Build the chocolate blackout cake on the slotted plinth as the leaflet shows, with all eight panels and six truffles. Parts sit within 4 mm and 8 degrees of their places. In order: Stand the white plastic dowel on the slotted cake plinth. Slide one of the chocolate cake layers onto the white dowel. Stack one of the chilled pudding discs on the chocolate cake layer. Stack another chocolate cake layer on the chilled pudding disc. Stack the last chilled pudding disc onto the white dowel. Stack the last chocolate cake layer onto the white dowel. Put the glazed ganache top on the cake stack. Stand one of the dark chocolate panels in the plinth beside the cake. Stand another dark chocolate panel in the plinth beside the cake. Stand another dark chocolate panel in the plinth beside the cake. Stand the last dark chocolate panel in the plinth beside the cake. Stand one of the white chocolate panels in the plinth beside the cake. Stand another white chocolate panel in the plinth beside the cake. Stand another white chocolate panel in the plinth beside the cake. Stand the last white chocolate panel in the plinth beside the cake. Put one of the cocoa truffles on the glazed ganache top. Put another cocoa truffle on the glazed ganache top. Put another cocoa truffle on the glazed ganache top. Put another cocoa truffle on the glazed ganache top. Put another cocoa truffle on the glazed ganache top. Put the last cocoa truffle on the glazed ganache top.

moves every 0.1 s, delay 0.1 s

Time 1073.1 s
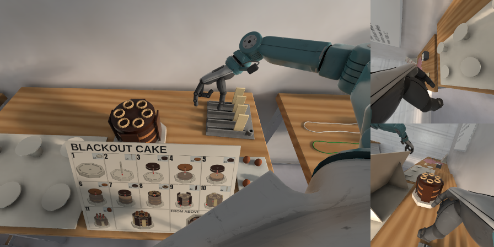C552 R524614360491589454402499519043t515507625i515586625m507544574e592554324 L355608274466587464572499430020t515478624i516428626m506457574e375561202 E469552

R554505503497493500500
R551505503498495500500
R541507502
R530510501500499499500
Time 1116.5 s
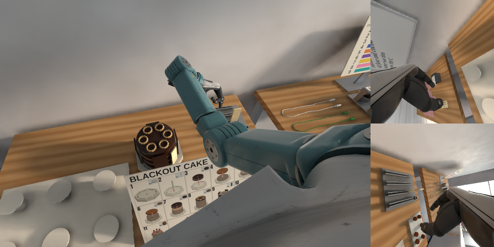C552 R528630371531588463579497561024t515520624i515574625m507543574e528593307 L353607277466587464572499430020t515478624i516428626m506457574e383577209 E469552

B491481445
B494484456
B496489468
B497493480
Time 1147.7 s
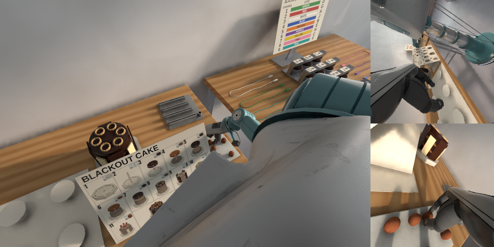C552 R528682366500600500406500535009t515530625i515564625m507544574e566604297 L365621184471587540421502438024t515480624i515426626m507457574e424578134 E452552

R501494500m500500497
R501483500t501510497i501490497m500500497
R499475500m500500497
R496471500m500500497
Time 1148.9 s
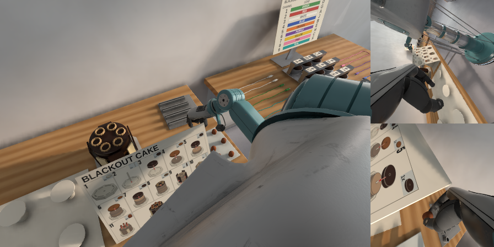C552 R506647362501600500410501543007t516532624i515563625m507544564e565606294 L365621184471587540421502438024t515480624i515426626m507457574e424578134 E452552

R456470492500505500500e471508507
R452476491500504500500e465508507
R449483490500504501500e462507507
R447490490500504501500e460506505
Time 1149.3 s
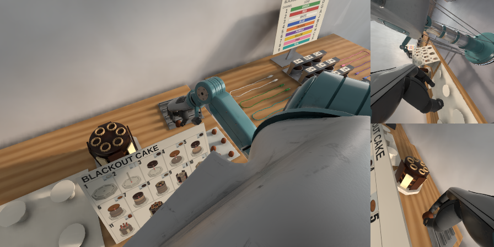C552 R484635358500600500413500549007t516532624i515563625m507544564e551609297 L365621184471587540421502438024t515480624i515426626m507457574e424578134 E452552

R446495490500504500500e460503505
R446497490500504500500e467499510
R446499490500504500500e472496514
R446500489500504500500e475493519
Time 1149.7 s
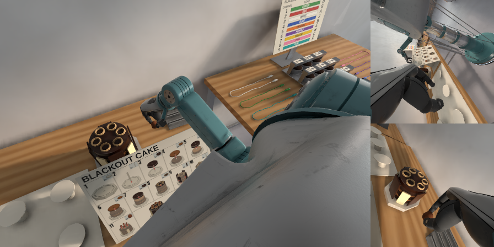C552 R464633354501600500416501554007t516532624i515563625m507544564e536609301 L365621184471587540421502438024t515480624i515426626m507457574e424578134 E452552

R446500489500504501500e472491518
R447500490500504501500e470489518
R446500489500504501500e468486520
R446500489500504501500e466482521
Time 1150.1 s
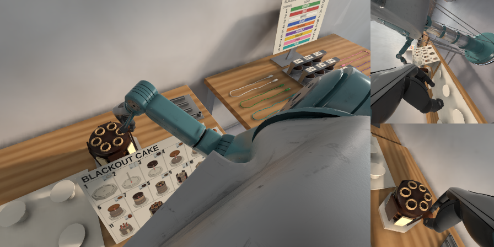C552 R441633349501600499419501559007t516532624i515563625m507544564e523604309 L365621184471587539421502438024t515480624i515426626m507457574e424578134 E452552

R448500490500504501500e465479520
R451500491500503501500e464476517
R460503492500503501500e469478513
R471508494e476485505
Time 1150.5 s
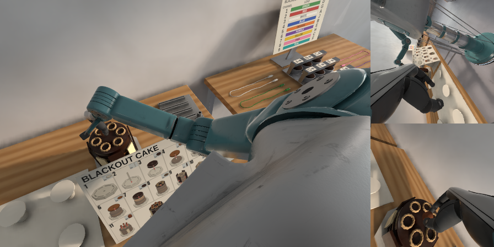C552 R420634345501600500423500563007t516532624i515563625m507544564e508594316 L365621184471587539421502438024t515480624i515426626m507457574e424578134 E452552

R483515497500501500500t500509498m500501499e484493498
R491519498
R497517499
R499509499500500501500
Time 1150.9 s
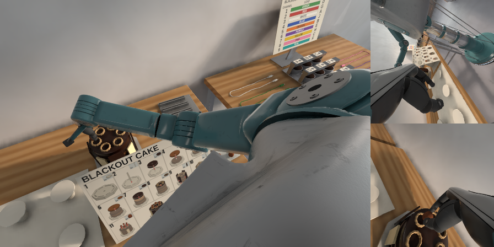C552 R413640344501600500424501565007t515532624i515563625m507545563e504593315 L365621184471587540421502438024t515480624i515426626m507457574e424578134 E452552

hold
hold
hold
R501503500
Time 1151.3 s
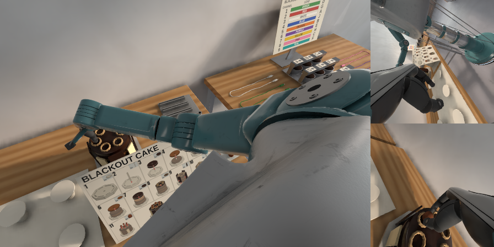C552 R413641344500600500424500565007t515532624i515563625m507545563e504593315 L365621184471587540421502438024t515480624i515426626m507457574e424578134 E452552

R501505500
R501506500
R500505499
hold
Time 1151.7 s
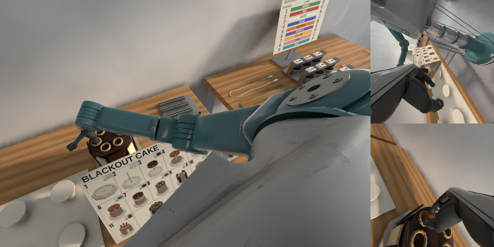C552 R413644344500600500424500565007t515532624i515563625m507545563e504594314 L365621184471587540421502438024t515480624i515426626m507457574e424578134 E452552

R500501500
hold
hold
hold
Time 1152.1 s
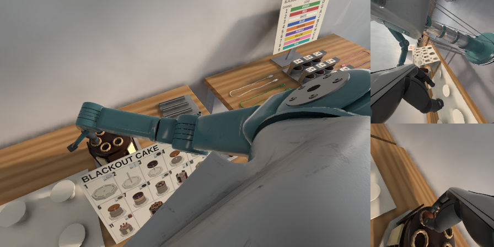C552 R413644344500600500424500565007t515532624i515563625m507545563e504594314 L365621184471587540421502438024t515480624i515426626m507457574e424578134 E452552

hold
hold
R500500501
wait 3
Rt500505499i501495499
Rt499500500i500499500
Rt500499500i500501500
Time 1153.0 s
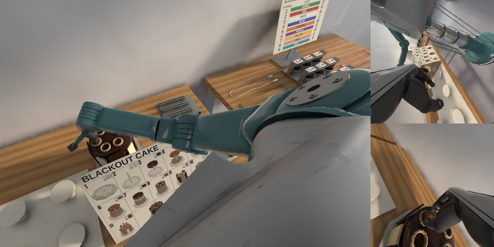C552 R413644344500600500424500565008t515531624i515563625m507545563e504593314 L365621184471587540421502438024t515480624i515426626m507457574e424578134 E452552

Rt500498500i500502500
Rt500498500i500502500
Rt500498500i500503500
Rt500494500i500505500m500499504
Ri500504500m500498507
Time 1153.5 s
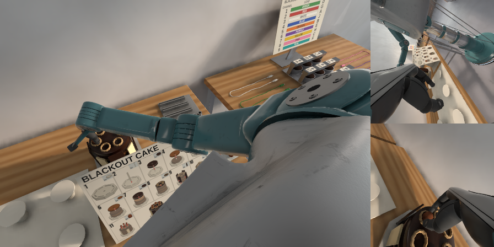C552 R413644344500600500424500565013t515528624i515567625m507545563e504593314 L365621184471587540421502438024t515480624i515426626m507457574e424578134 E452552

Rm500498507
Rm499499507
R500493500m499500505
R500481500m500500502
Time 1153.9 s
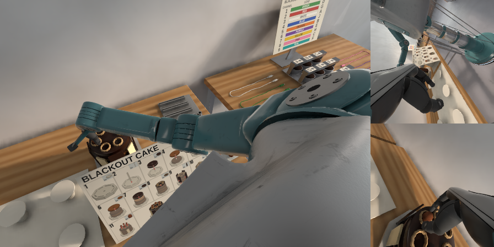C552 R413644344500600500424500565018t515523624i515570625m506543571e504593314 L365621184471587540421502438024t515480624i515426626m507457574e424578134 E452552

R502475501m500501502
R505476503
R513483507500498499500
R522490513500496500500
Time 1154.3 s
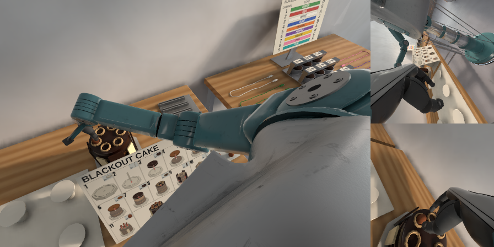C552 R415634345500600500424500564019t515523624i515570625m506544574e506593317 L365621184471587540421502438024t515480624i515426626m507457574e424578134 E452552

R532497518500495500500
R541499523500493500500
R547500526500492500500
R550500525499492500500
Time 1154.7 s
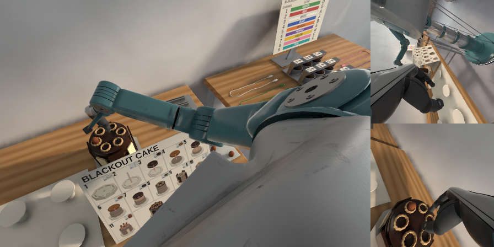C552 R430632353500600501418500558019t515523624i515570625m506544574e523594324 L365621184471587540421502438024t515480624i515426626m507457574e424578134 E452552

R552500523499492499500e551493518
R552500520500492500500
R553500516500492500500
R554501513499492500500
